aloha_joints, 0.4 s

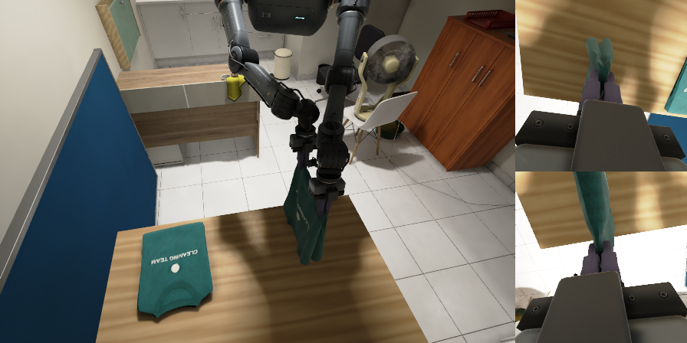R joints 48 -19 -48 44 -59 -68 83, 517 173 1163, 20 9 -98, 42 -91 0, 8. L joints 45 1 -6 46 9 -79 20, 705 261 1164, 21 10 -97, 42 -91 0, 9. Torso joints 768. Base. Camera 1181 156 1838, -65 -15 -75, -24 97 1
[0.787, 0.014, -0.098, 0.796, 0.162, -1.377, 0.343, 0.10, 0.846, -0.335, -0.832, 0.766, -1.037, -1.180, 1.449, 0.08, 0.768, 0.000, 0.000, 0.000]

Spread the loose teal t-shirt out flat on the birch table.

[0.787, 0.015, -0.100, 0.801, 0.162, -1.381, 0.344, 0.06, 0.847, -0.335, -0.830, 0.770, -1.045, -1.183, 1.456, 0.05, 0.769, 0.000, 0.000, 0.000]
